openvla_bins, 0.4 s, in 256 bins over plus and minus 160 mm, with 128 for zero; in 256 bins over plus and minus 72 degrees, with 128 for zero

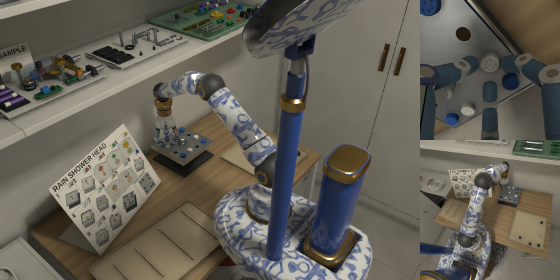R -187 10 1689, 2 81 59, -93 -21 31, 28, tips 0 -22 147, 20 11 147, -19 11 147. Base. Camera 1118, -2 -81 -59

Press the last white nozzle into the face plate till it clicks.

128 128 128 128 128 128 23 128 133 128 125 125 128 132 126 128 128 128 128
